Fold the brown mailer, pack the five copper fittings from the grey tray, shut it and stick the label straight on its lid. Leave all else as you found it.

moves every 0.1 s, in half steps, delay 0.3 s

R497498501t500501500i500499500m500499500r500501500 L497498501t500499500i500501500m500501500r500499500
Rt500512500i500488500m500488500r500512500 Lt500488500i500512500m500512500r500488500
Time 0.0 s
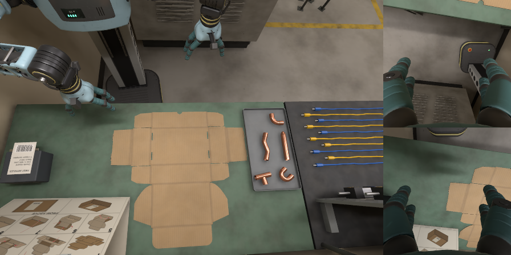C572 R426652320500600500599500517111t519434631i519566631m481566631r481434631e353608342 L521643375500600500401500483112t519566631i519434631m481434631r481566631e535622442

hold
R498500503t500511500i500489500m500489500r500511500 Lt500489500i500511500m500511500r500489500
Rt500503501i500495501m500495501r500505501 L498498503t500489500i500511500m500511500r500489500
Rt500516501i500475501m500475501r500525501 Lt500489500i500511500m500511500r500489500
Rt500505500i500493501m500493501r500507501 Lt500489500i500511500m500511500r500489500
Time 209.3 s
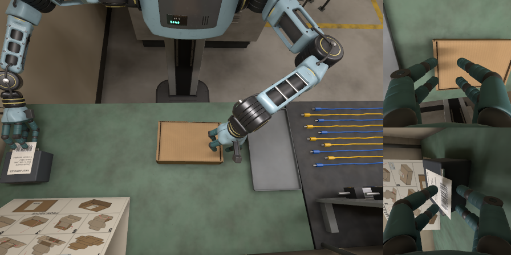C572 R358678293505553415497585553025t519479631i519521631m481521631r481479631e380620406 L536656289488599491401488501030t519523631i519477631m481477631r481523631e600609345

Ri500494500m500494500r500505500
Rt500505500i500494500m500494500r500505500
Rt500505500i500494500m500494500r500505500
Ri500494500m500494500r500505500
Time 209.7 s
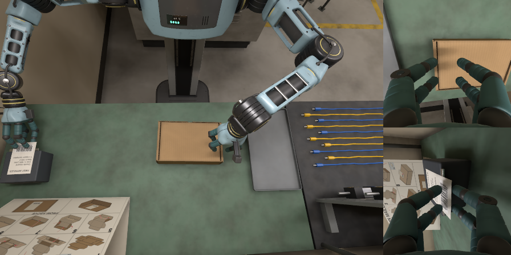C572 R358678293505553415497585553012t519485631i519514631m481514631r481485631e380620406 L536656289488599491401488501030t519523631i519477631m481477631r481523631e600609345

Rt500505500i500494500m500494500r500505500
Rt500505500r500505500
Rt500501500i500497499m500497499r500503499
Rt500506497i500488494m500488494r500511495
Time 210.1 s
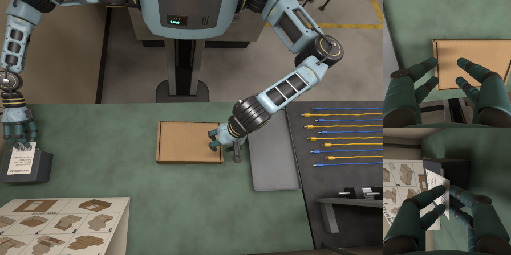C572 R358678293505553415497585553001t519490631i519508632m481508631r481490631e380620406 L536656289488599491401488501030t519523631i519477631m481477631r481523631e600609345

Rt500512493i500479488m500480488r500520489
Rt500515491i500476485m500477485r500524486
Ri500478486m500478487
Rt500513493
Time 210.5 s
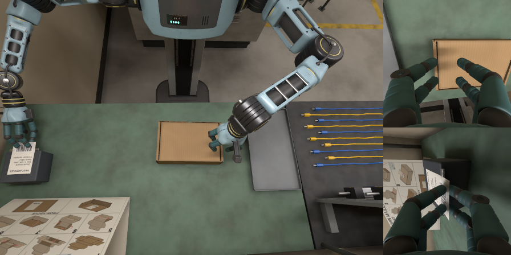C572 R358678293505553415497585553000t519492631i519506631m481506631r481492631e380620406 L536656289488599491401488501030t519523631i519477631m481477631r481523631e600609345

Ri500479487r500522487
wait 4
R502494504
R502474504
R502448504502500501500
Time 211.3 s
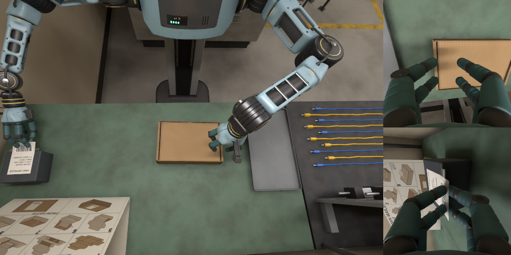C572 R358678293505552415497585552000t519493630i519504631m481505630r481493631e380620406 L536656289488599491401488501030t519523631i519477631m481477631r481523631e600609345

R503424502506500501500
R504406498509500501500
R508396491512500500500
R522396487513500501500
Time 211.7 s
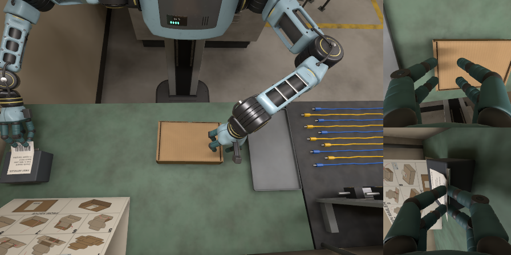C572 R358674293505553415497585553000t519493630i519504630m481504630r481493631e380618407 L535656289488599491401488501030t519523631i519477631m481477631r481523631e600609345

R556406489513500501500
R594426496513502501500
R627454503512502500500
R648478506511502502500
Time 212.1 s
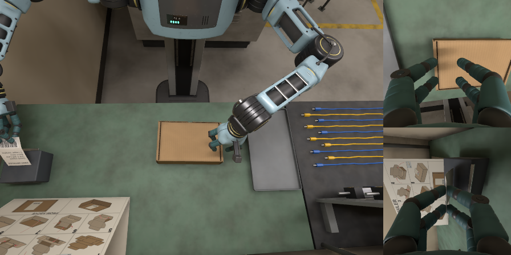C572 R359657292505559419497581558000t519493630i519504630m481504630r481493631e379611409 L536656289488599491401488501030t519523631i519477631m481477631r481523631e600609345

R657490507509502501500e500496488
R662496507509502501500e499502474
R661496509508502498500
R661496509508502498500i500480488m500481488r500523486 L502498501
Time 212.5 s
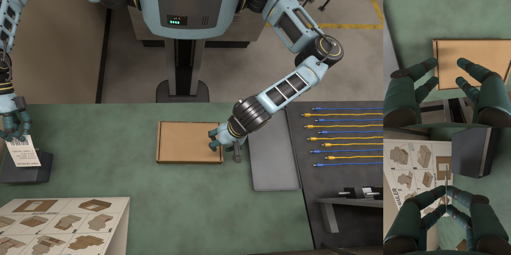C572 R379648291503565424497576565000t519493630i519504630m481504630r481493631e379607410 L536656289488599491401488501030t519523631i519477631m481477631r481523631e600609345

R661496509508502498500
R661496509507502500500
R660496511505502499500
R659494512503502499500
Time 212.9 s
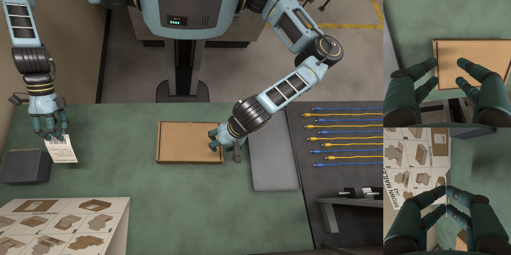C572 R408647292501569428498572569000t519493630i519504630m481504630r481493631e379607403 L536656289488599491401488501030t519523631i519477631m481477631r481523631e600609345

R658494517500502500500e537490366 Le500500500
R657494519496502500500e552488361
R658492521490500501500e574490355
R657494523487500499500e596490357
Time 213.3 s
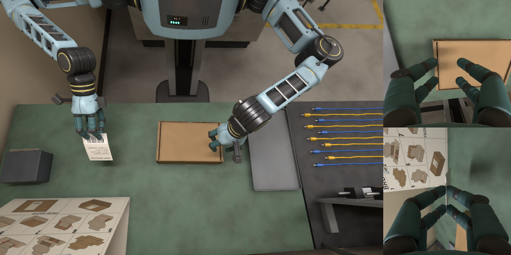C572 R436647294500572430499570572000t519493630i519504630m481504630r481493630e380606384 L536656289488599491401488501030t519523631i519477631m481477631r481523631e600609345

R659492524482498499500e613490365
R658492526480498497500e634494376
R657494527479498499500e655502388 Le501496498
R651502529479498499500e660492410
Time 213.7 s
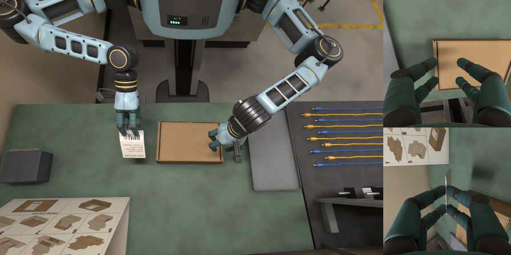C572 R465646297499568427500573568000t519493630i519504630m481504630r481493630e392604358 L536656289488599491401488501030t519523631i519477631m481477631r481523631e600609345

R632528526482498499500e652478436
R600546521485498498500e629474461
R555538513e579482482
hold
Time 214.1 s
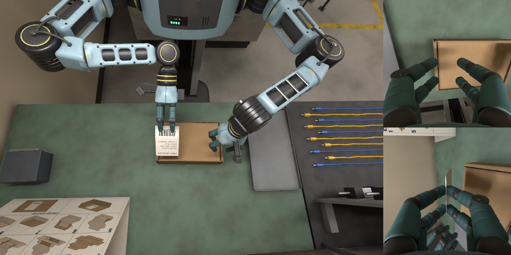C572 R493645300499559419500581559000t519493630i519504630m481504630r481493630e418603337 L536656289488599491401488501030t519523631i519477631m481477631r481523631e600608345

hold
hold
hold
hold
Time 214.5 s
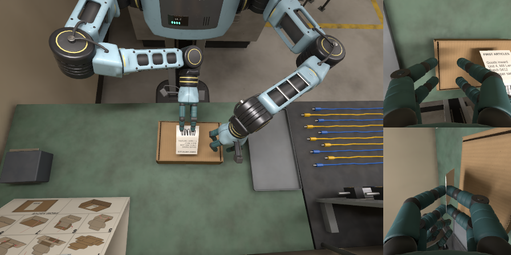C572 R506651302500553415500585553000t519493630i519504630m481504630r481493630e435600332 L536656289488599491401488501030t519523631i519477631m481477631r481523631e600608345

hold
R498500503
R496500502
hold
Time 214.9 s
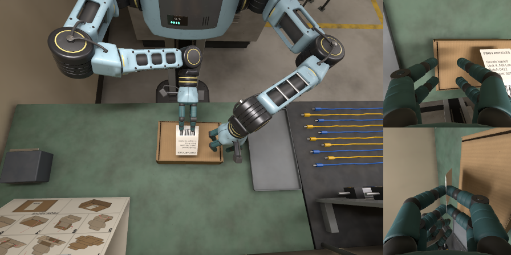C572 R506651302500553415500585553000t519493630i519504630m481504630r481493630e435600332 L536656289488599491401488501030t519523631i519477631m481477631r481523631e600608345

hold
hold
R501520503e514496499 L489504503
R501540505e523496497 L480510502499500497500
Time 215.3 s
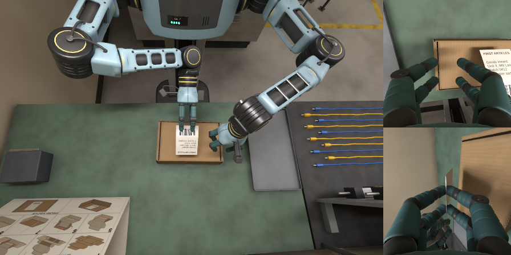C572 R506651303501553415500585553000t519493630i519504630m481504630r481493630e435600332 L536656289488599491401488501030t519523631i519477631m481477631r481523631e600608345

R501552514499500502500e528504496 L474516501
R500552523i500481489m500481490e531504495 L474516501499500497500
R500552531e537506497 L473516502499500497500
R500550531e533508496 L473516502499500497500
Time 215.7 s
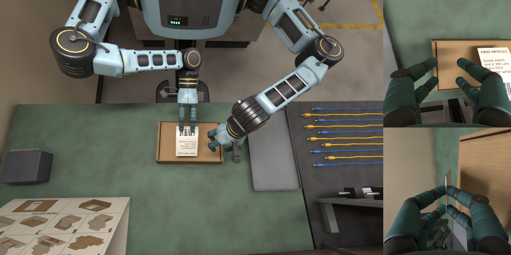C572 R506654303500553415500585553000t519493630i519504630m481504630r481493630e437599332 L534656289488599491401488501030t519523631i519477631m481477631r481523631e599608344

R498552529e525522497 L473516502500500496500
R499550525e518530497 L466516503500500496500
R500536516e511520497 L436520501500500493500
R498518508 L405528503499500490500
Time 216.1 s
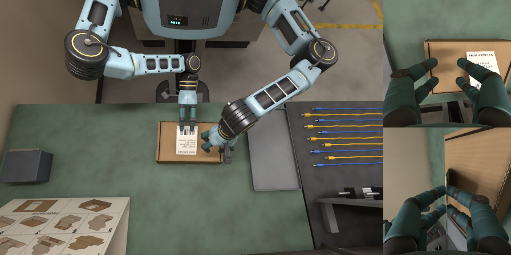C572 R506664307500552415500585552000t519493630i519504630m481504630r481493630e443600331 L530660289490599491401490501030t519523631i519477631m481477631r481523631e595609342

L390540503498498487500
L398552506498498487500
L431556505
L469554505
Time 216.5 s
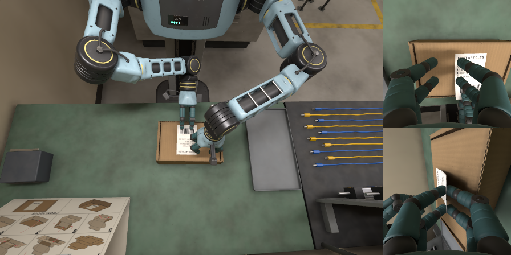C572 R506671310500553415500585553000t519493630i519504630m481504630r481493630e446604331 L520664289494599492400494501030t519523631i519477631m481477631r481523631e585610338

L493538503
R503498502
Rm500481489r500524485
hold
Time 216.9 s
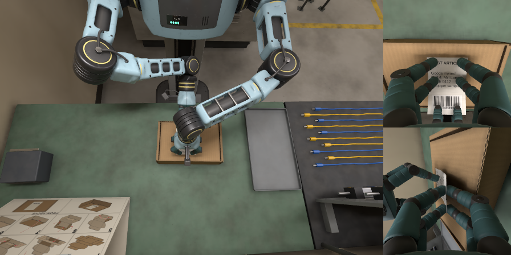C572 R506671310500553415500585553000t519493630i519504630m481504630r481493630e446604331 L506673289500600492400500500030t519523631i519477631m481477631r481523631e570613336

Lm500499501
Rt500510495i500485492m500486492r500519489
R500496500500500500500t500503499i500495498m500495498r500507497
R501492498t500499500i500501500m500501500r500499500
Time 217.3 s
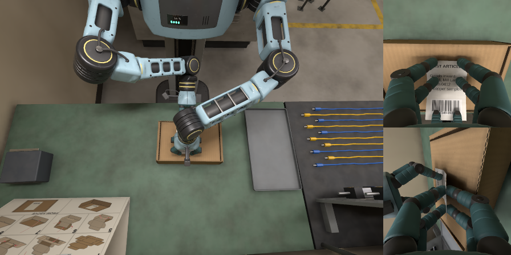C572 R506671310500553415500585553000t519493630i519504630m481504630r481493630e446604331 L506675289500600491400500500030t519523631i519477631m481478631r481523631e570614336

R502490497t500497500i500503500m500503500r500497500 Lr500500501
R500490496t500495500i500505500m500505500r500495500 Lm500498501
R500492496t500488501i500514500m500514500r500489500
R499492497t500491501i500515499
